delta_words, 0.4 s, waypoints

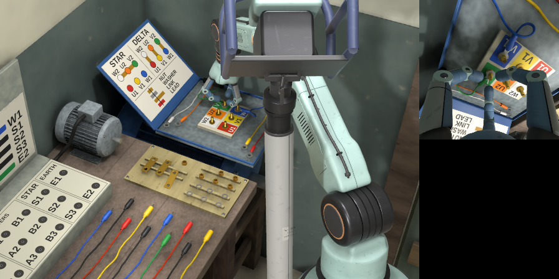R 66 1311 1605, 0 100 1, -42 1 -91, 25, tips 0 -20 132, 18 10 133, -18 10 132. Base. Camera 1344, 1 67 74, 100 -2 0

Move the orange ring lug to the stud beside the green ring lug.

R left 24 up 26 near 14 cw 8 close 2t500501500i499500500m501500500
